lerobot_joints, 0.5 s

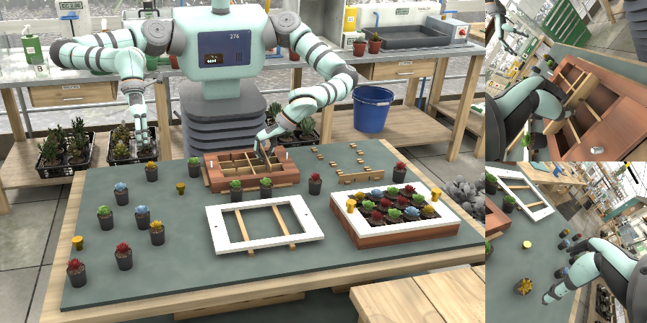R joints 52 83 -38 121 86 -84 78, 497 -302 175, 0 0 -100, 100 0 0, 81, tips 13 -10 103, 18 89 104, 3 90 105. L joints 64 40 -53 87 116 -77 -26, 499 46 63, 2 -3 -100, 10 99 -3, 0, tips 13 -33 104, 17 -46 105, 3 -45 106. Torso joints 236. Base. Camera 1617 -262 699, -85 18 -49, 21 98 0
{"right_j1.pos": 52.4, "right_j2.pos": 82.9, "right_j3.pos": -38.1, "right_j4.pos": 120.9, "right_j5.pos": 86.1, "right_j6.pos": -83.8, "right_j7.pos": 78.4, "right_grip.pos": 100, "right_thumb_x.pos": 12.7, "right_thumb_y.pos": -10.4, "right_thumb_z.pos": 103.3, "right_index_x.pos": 17.8, "right_index_y.pos": 89.1, "right_index_z.pos": 104.3, "right_middle_x.pos": 3.4, "right_middle_y.pos": 89.7, "right_middle_z.pos": 105.3, "left_j1.pos": 64.0, "left_j2.pos": 39.9, "left_j3.pos": -52.9, "left_j4.pos": 87.1, "left_j5.pos": 115.7, "left_j6.pos": -77.2, "left_j7.pos": -26.1, "left_grip.pos": 1, "left_thumb_x.pos": 13.0, "left_thumb_y.pos": -32.6, "left_thumb_z.pos": 104.2, "left_index_x.pos": 17.3, "left_index_y.pos": -46.1, "left_index_z.pos": 105.2, "left_middle_x.pos": 3.4, "left_middle_y.pos": -45.4, "left_middle_z.pos": 105.6, "t1.pos": 236.3, "forward.pos": 0.0, "left.pos": 0.0, "turn_left.pos": 0.0}

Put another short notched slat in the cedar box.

{"right_j1.pos": 52.4, "right_j2.pos": 83.0, "right_j3.pos": -38.1, "right_j4.pos": 120.9, "right_j5.pos": 86.1, "right_j6.pos": -83.8, "right_j7.pos": 78.4, "right_grip.pos": 100, "right_thumb_x.pos": 12.6, "right_thumb_y.pos": -10.3, "right_thumb_z.pos": 103.3, "right_index_x.pos": 17.8, "right_index_y.pos": 89.0, "right_index_z.pos": 104.3, "right_middle_x.pos": 3.4, "right_middle_y.pos": 89.6, "right_middle_z.pos": 105.3, "left_j1.pos": 63.5, "left_j2.pos": 40.3, "left_j3.pos": -52.9, "left_j4.pos": 88.2, "left_j5.pos": 114.6, "left_j6.pos": -76.6, "left_j7.pos": -26.0, "left_grip.pos": 0, "left_thumb_x.pos": 12.4, "left_thumb_y.pos": -41.9, "left_thumb_z.pos": 101.1, "left_index_x.pos": 17.5, "left_index_y.pos": -39.7, "left_index_z.pos": 102.5, "left_middle_x.pos": 3.6, "left_middle_y.pos": -41.1, "left_middle_z.pos": 103.7, "t1.pos": 236.3, "forward.pos": 0.0, "left.pos": 0.0, "turn_left.pos": 0.0}
